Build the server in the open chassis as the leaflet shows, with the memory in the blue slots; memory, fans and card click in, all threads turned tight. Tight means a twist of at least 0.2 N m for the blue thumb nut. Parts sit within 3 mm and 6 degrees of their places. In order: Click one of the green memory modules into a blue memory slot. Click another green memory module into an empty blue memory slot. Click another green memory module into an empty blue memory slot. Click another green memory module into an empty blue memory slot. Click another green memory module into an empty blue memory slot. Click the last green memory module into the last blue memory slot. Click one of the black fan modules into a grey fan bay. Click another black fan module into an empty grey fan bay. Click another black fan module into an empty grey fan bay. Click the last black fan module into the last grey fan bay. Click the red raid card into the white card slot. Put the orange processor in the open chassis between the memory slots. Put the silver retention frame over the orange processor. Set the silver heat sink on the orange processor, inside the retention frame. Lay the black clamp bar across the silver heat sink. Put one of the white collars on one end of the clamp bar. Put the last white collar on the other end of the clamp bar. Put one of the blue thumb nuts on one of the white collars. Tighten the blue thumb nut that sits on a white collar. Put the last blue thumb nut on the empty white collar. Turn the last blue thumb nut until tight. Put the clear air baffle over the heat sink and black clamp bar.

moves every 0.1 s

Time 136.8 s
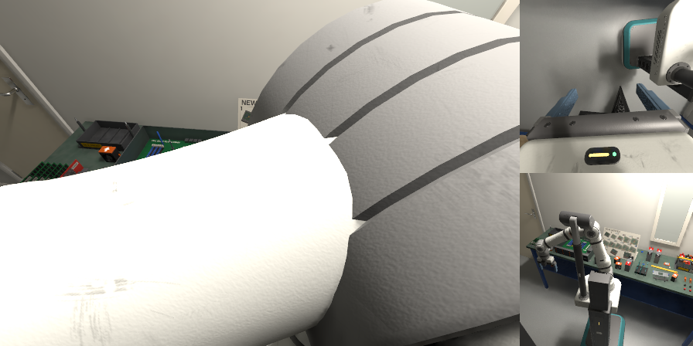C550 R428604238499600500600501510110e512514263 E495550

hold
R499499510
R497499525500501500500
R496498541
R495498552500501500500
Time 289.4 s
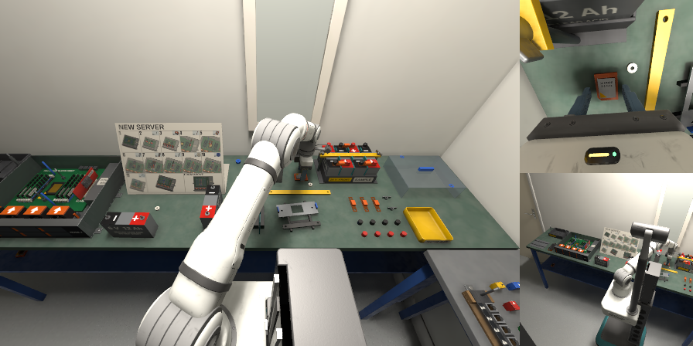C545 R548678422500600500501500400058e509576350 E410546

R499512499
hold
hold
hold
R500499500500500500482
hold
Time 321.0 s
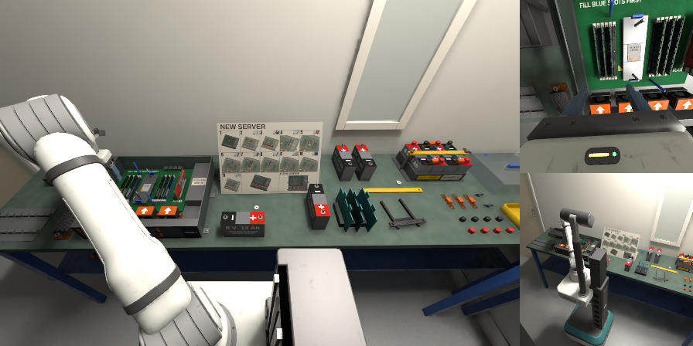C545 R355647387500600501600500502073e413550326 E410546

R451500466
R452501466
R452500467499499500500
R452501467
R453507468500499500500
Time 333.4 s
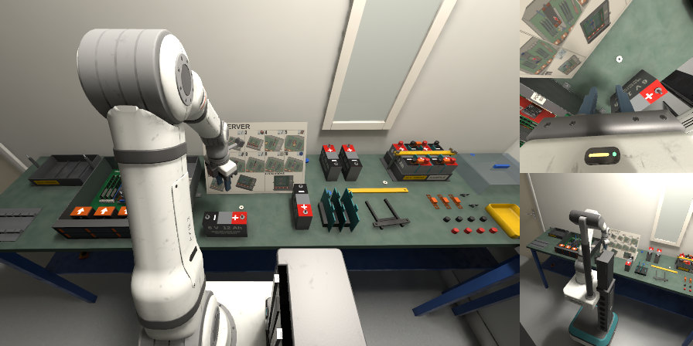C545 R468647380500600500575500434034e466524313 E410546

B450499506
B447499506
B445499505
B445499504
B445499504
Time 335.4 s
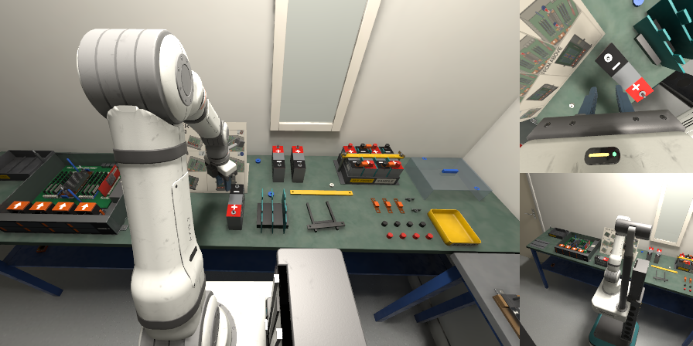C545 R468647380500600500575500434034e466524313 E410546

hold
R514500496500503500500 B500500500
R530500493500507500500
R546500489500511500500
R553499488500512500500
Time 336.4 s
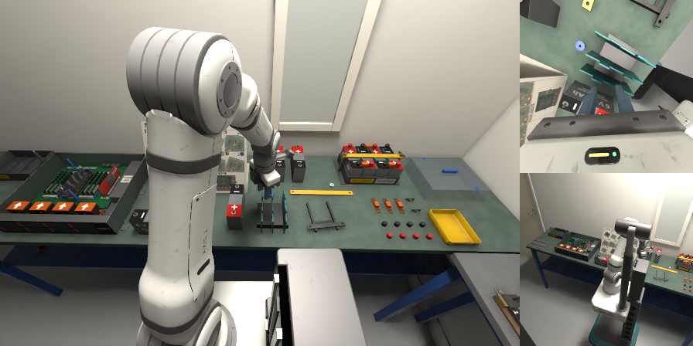C545 R507647370500600501550501413034e482523309 E410546

R558500486499513500500
R557500487500514499500
R557500486500514499500
R557500486500513499500
R557502487500513499500
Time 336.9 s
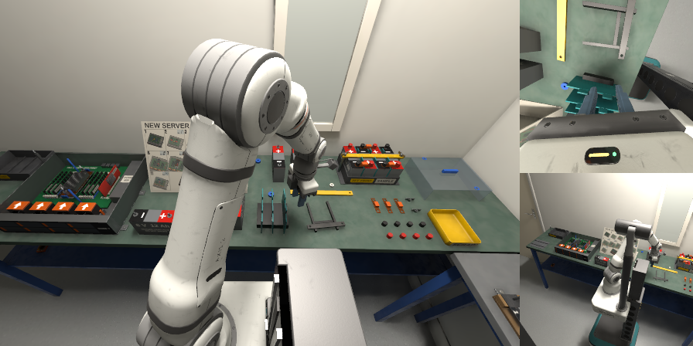C545 R536647362499600500528500404034e495526308 E410546

R555510487500513499500
R551519488499512499500
R540534491499509500500
R527544494500506500500
R513544497500503499500
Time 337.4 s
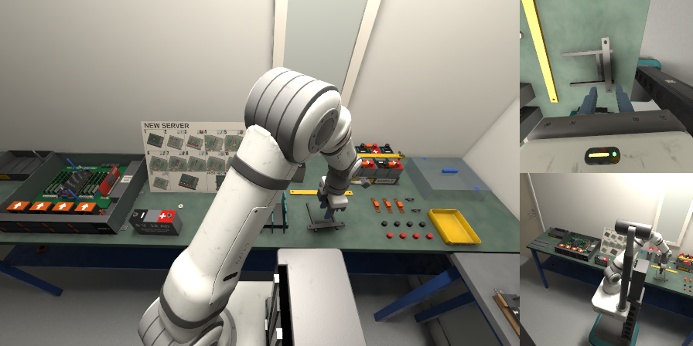C545 R558660357499600500511500401034e511536312 E410546

R504535499
R499520500
hold
R500500500
hold
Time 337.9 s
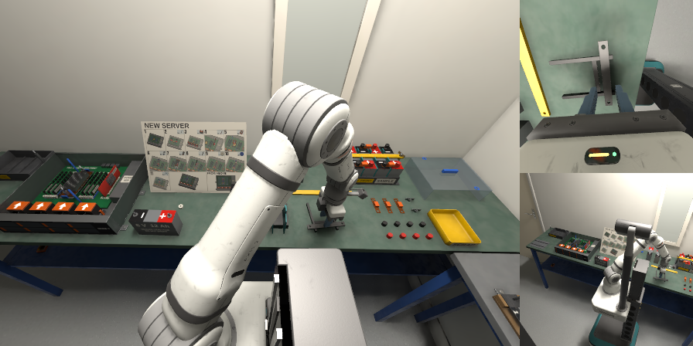C545 R560669357500600500510500400034e515541316 E410546

hold
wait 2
R505508500
R509517500
R509522500
R504519500
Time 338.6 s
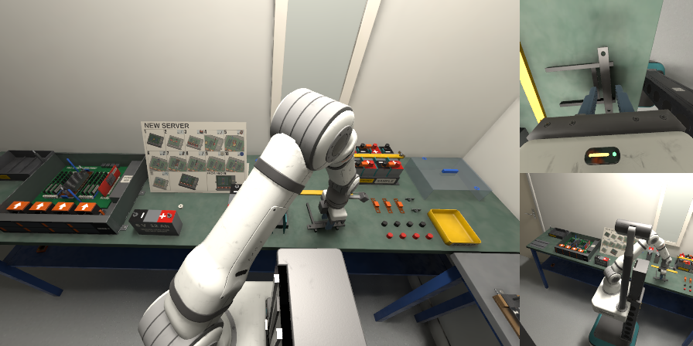C545 R562675357500600500510500400034e519544317 E410546

R501512500
hold
hold
hold
R499499500500500500479
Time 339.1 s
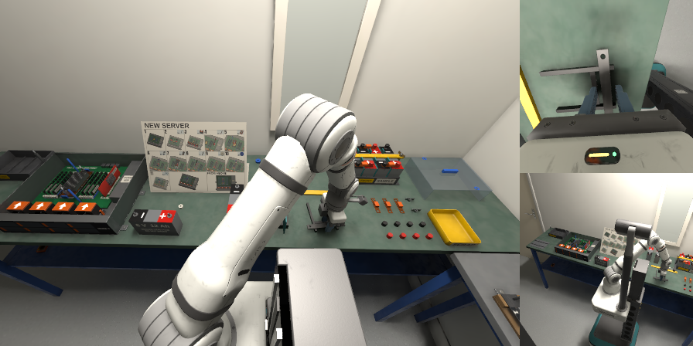C545 R563678357500600500510500400034e520546319 E410546

hold
hold
R500500500
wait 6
R500501500
hold
hold
R500487500
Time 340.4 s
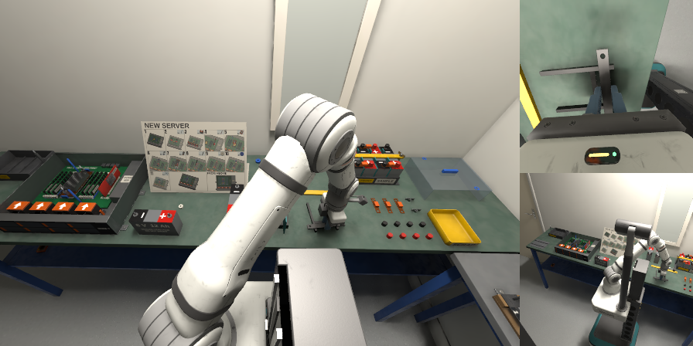C545 R563678357500600500510500400017e520546319 E410546

R500472500
R499455500
R495448501500499500500
R486447504500497500500
R474453506500495500500
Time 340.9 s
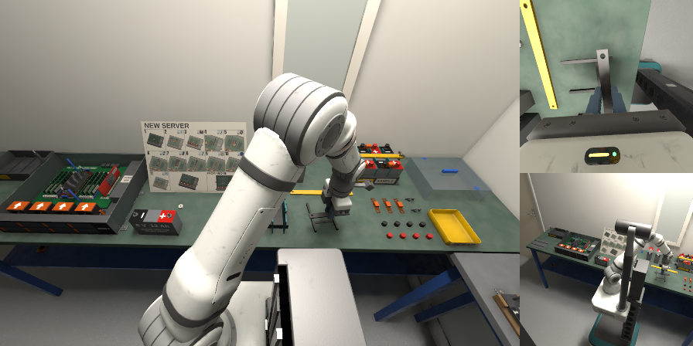C545 R560657357500600500512500401017e511535311 E410546

R460467508500492500500
R451480510500490501500
R446491512500489501500
R445497512500489501500
R444500512500489500500
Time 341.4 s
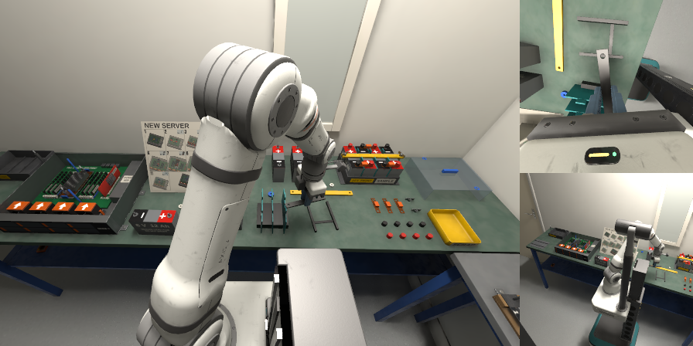C545 R536647362500600500528500404017e495526308 E410546

R444500512500489500500
R444499512500489501500
R444499512500489501500
R445500512500489501500
R444500512500489500500
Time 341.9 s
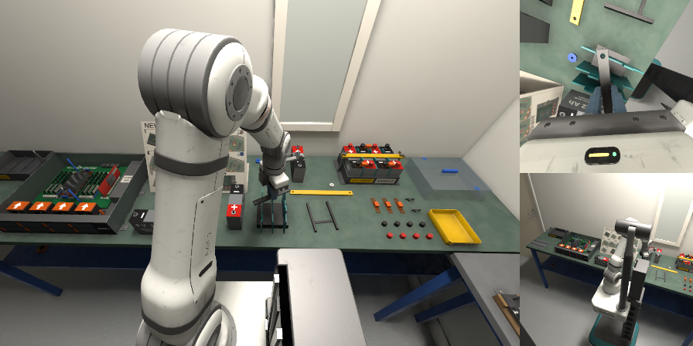C545 R508647369500600500546500411017e482523309 E410546

R444500512500489500500
R444500512500489501500
R445499512501489501500
R445499512501489501500
R444499512500488500500
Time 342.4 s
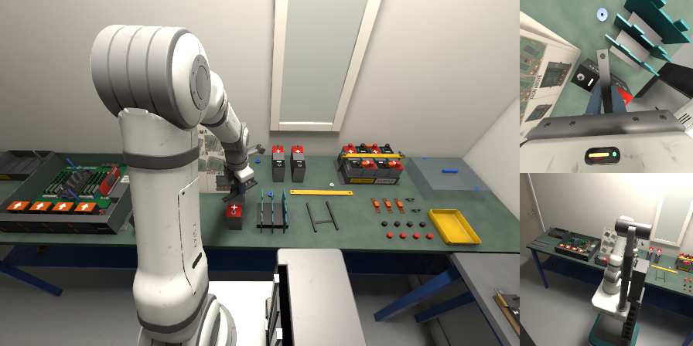C545 R480647375500600500562500422017e471523311 E410546

R445500513500489500500
R450500512500490501500
R458500509500492501500
R475500506500495501500
hold
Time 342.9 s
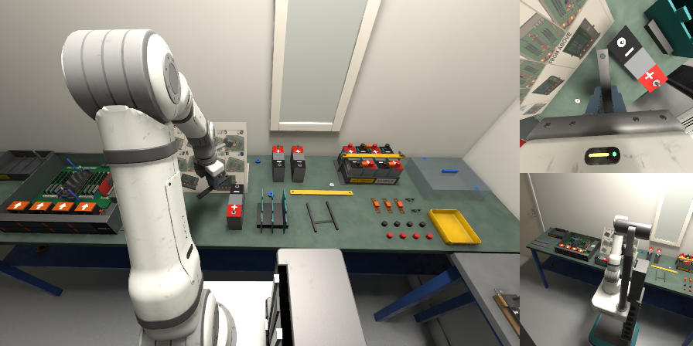C545 R457648380500600500574500433017e462524314 E410546

hold
R501499500
hold
B505500500
B514500499
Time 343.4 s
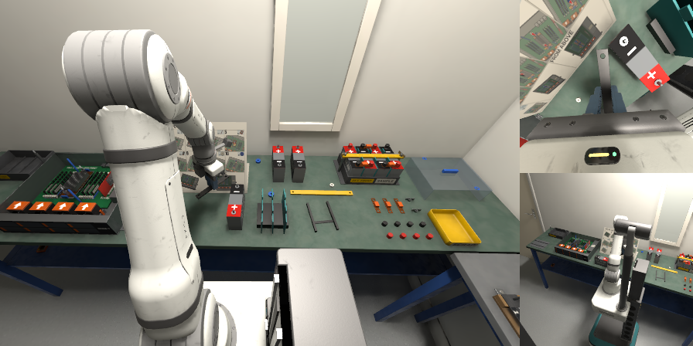C545 R457648380500600500574500433017e461524314 E410546

B525500498
B534500497
B542500495
B548500494
B553500493
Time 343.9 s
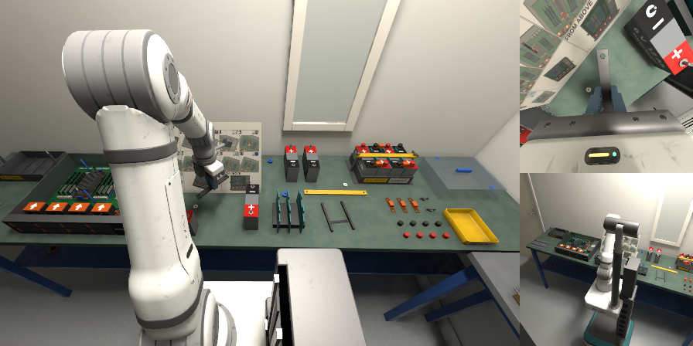C545 R457648380499600500574500433017e461524314 E410546

B555500493
B555500493
B552500493
B548500493
B541499493
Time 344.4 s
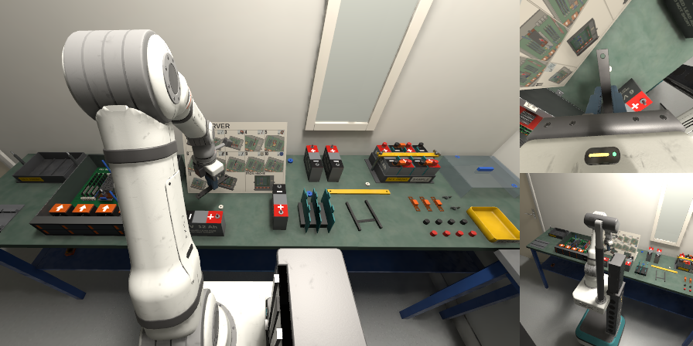C545 R458648380500600500574500433017e462524314 E410546

B533499494
B523499496
B512499499
hold
hold
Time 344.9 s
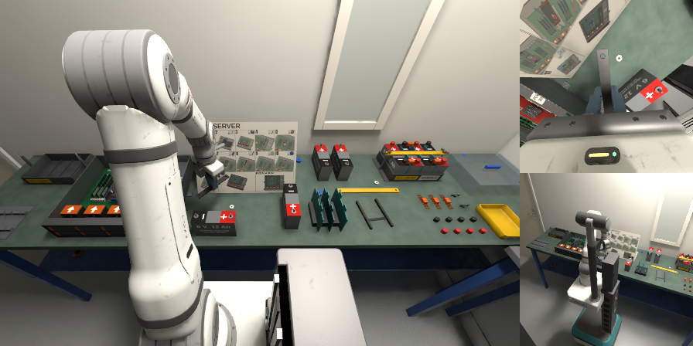C545 R457648380500600500574500433017e462524314 E410546

hold
hold
hold
R487499503500497500500 B500500500
R472498506500494500500
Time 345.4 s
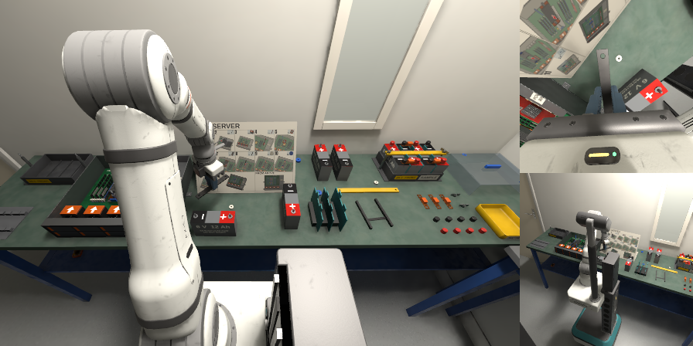C545 R456647380500600500575500434017e461524314 E410546

R457499509500492500500
R451500511500490500500
R447499512500489500500
R445499512500489501500
R445500512500489501500
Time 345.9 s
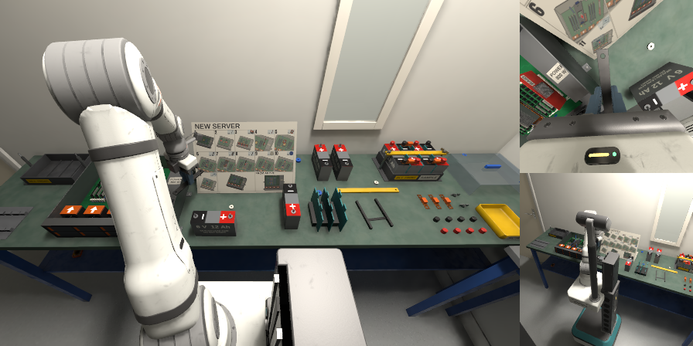C545 R431647386500600500585500447017e451528319 E410546

R445500512500489501500
R445500512500489500500
R445500512501489500500
R446500512501489501500
R446499512500489501500
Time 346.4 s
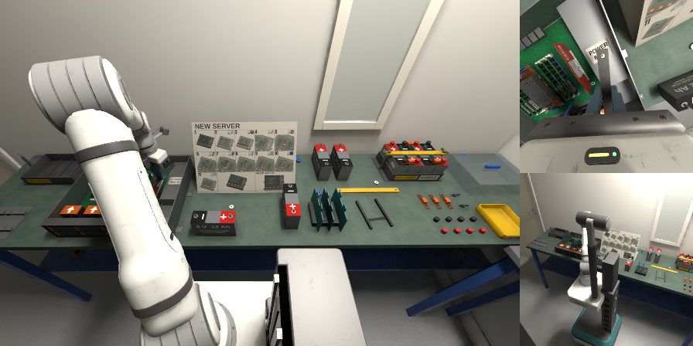C545 R404647392500600500594500465017e437535324 E410546

R445500512500489500500
R445500512500489500500
R445500512500489501500
R446499512500489501500
R446500513500489501500
